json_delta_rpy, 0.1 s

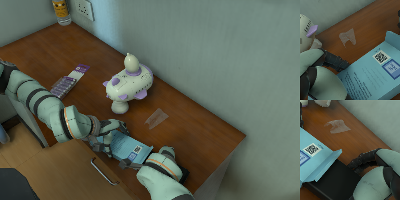R 486 -41 16, -9 23 -97, 92 38 1, 60, tips 13 4 104, 20 77 105, 6 76 105. L 439 85 17, 10 -24 -97, -93 -37 -1, 69, tips 13 2 105, 18 -81 107, 4 -79 105. Base. Camera 253 -322 678, 41 55 -73, 80 -60 -1

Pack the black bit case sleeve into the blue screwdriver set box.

{"right": {"position": {"x": -2.9, "y": 7.5, "z": 0.5}, "grip": 0.56}, "left": {"grip": 0.67}}
